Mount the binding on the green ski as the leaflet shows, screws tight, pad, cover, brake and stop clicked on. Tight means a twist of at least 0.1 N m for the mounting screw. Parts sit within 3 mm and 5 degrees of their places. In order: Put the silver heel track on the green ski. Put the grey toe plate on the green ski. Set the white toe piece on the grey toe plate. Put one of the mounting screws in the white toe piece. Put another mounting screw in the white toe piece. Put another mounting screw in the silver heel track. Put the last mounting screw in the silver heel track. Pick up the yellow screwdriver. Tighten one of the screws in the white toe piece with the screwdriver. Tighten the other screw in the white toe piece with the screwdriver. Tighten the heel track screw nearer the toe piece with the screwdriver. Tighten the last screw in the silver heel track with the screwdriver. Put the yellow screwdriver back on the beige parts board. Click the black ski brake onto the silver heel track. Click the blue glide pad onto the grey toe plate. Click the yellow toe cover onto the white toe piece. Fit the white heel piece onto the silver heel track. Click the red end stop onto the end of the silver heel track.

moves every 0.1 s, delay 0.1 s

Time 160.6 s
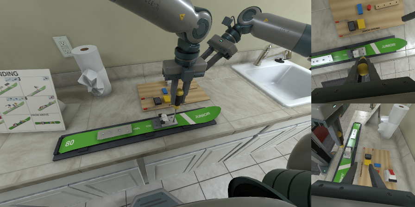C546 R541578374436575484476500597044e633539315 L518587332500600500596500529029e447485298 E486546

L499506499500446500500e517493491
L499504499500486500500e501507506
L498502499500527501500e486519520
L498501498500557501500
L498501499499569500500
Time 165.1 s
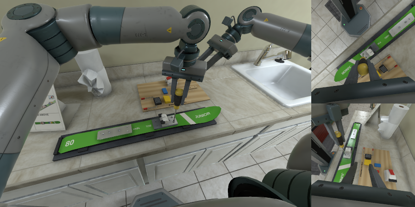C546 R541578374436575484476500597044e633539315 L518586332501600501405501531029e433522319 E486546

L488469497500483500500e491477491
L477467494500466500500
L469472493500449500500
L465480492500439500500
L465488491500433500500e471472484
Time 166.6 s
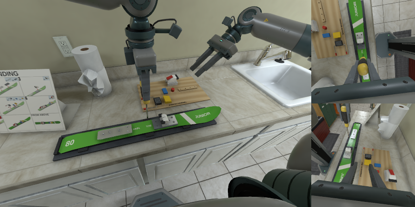C546 R542578374436575484476500597044e634539315 L485573325499600501534501406029e406489297 E486546

L465504491500430500500e487475470
L465505491500430500500e490475470
L466506492500430500500e494475469
L467507492500430500500e497475470
L467508492500430500500e501476470
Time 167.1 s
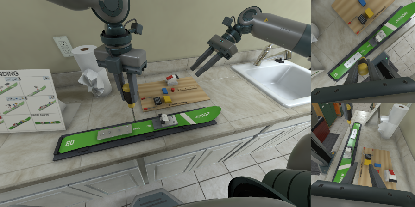C546 R542578374436575484476500597044e634539315 L471575322500600500597500477029e401478284 E486546

L467510492500431500500
L467511492500431501500
L470513493500435501500e497491485
L473514494500441501500e486504496
L479516495500459501500e478514506
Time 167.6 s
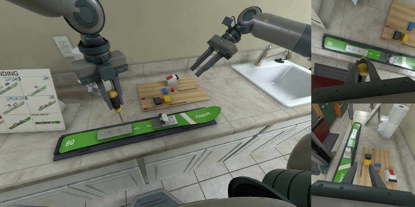C546 R542578374436575484476500597044e634539316 L458579320500600499574500567029e401469272 E486546

L485515496500476500500e481515509
L492511497e489511509
Le495506506
L499501498
hold
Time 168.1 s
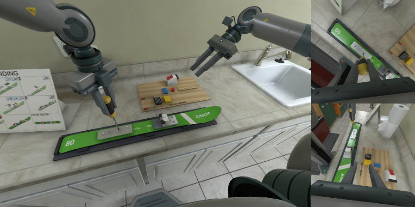C546 R542578374436575484476500597044e634539315 L453585319500600499544501590029e395473274 E486546

hold
hold
hold
L499500500e498505505
L499501501501501500500e495508507
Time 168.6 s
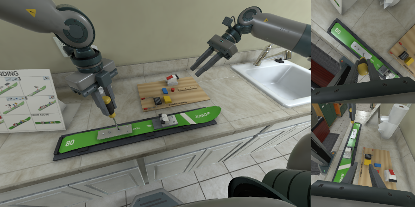C546 R542578374436575484476500597044e634539315 L453585319500600499544501590029e395474274 E486546

L499504501e493511510
L499506500501502500500e493512511
L499507499500504500500e495511511
L500505499500510500500e495511510
L499503498500530501500
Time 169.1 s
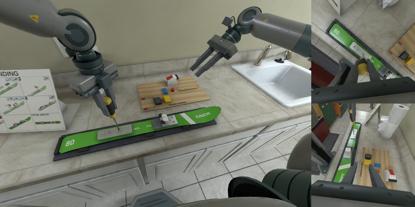C546 R542578374436575484476500597044e634539315 L453587319500600500546500589029e392477276 E486546

L499503498500551500500
L499503498500568500500
L498503499499575500500e474535518
L498503499499578500500
L498503499500578500500e479533515
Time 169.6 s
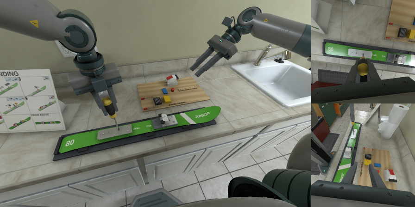C546 R542578374436575484476500597044e633539316 L453587319499600500591501542029e385485281 E486546

L498503498500578500500
L498502498500578499500
L498502499500578500500e484532513
L499502499499579500500
L499502499499578500500e489529513
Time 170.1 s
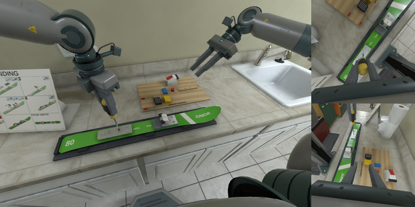C546 R542578374436575484476500597044e634539316 L452587319499600501579501439029e377498286 E486546

L499502499500579500500
L499502499500578500500e491528511
L499502499500579500500
L499502499499578500500e492526510
L499502499499578500500
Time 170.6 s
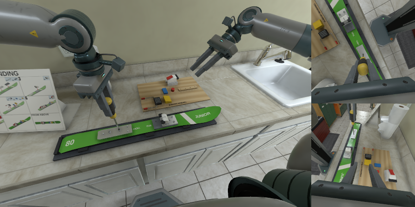C546 R542578374436575484476500597044e634539316 L452587319500600501482501402029e373508291 E486546

L499502499499578500500e495525510
L500502498500578500500
L500502498500579500500e497523509
L500502498500579500500
L500502498499579500500
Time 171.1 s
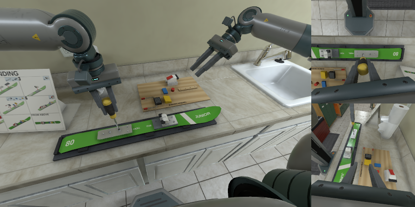C546 R542578374436575484476500597044e634539315 L452587320500600501408500460029e371518294 E486546

L500502498499574500500e499523509
L499502498500554500500
L499502498500531500500
hold
hold
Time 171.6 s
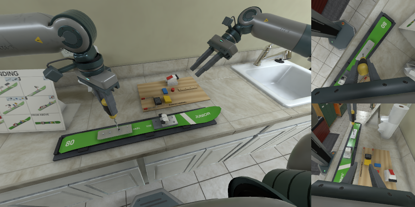C546 R542578374436575484476500597044e634539315 L453587320500600500417500555029e371525296 E486546

hold
hold
L499499498
L499497498500497500500
L499495498500476500500
L499494498500452500500e501485495
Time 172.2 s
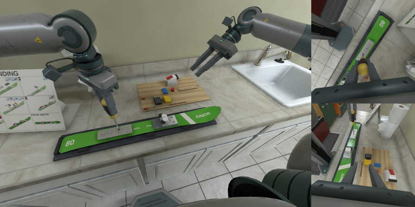C546 R542578374436575484476500597044e634539315 L453587319500600500418500557029e371525296 E486546

L499495498500432500500e502479493
L500497498500423500500e502477492
L499498499500421499500
L499499499500420499500e503478491
L499499499500420499500
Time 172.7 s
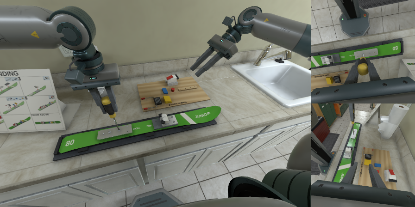C546 R542578374436575484476500597044e634539315 L453586319500600500403500477029e372517294 E486546

L499499498500420499500e505475490
L499498498500420500500
L499498498500420500500
L499499498500420500500e508474490
L499499499501420500500
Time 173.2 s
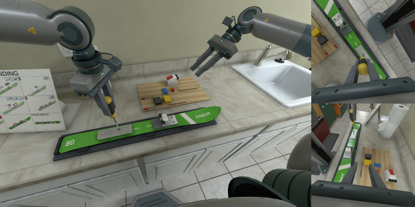C546 R542578374436575484476500597044e634539315 L452586319500600500489500401029e373507290 E486546

L499499499501420500500
L499499498501420500500e513472489
L500499498501420500500
L500499498500420500500e517470488
L500498498500420499500
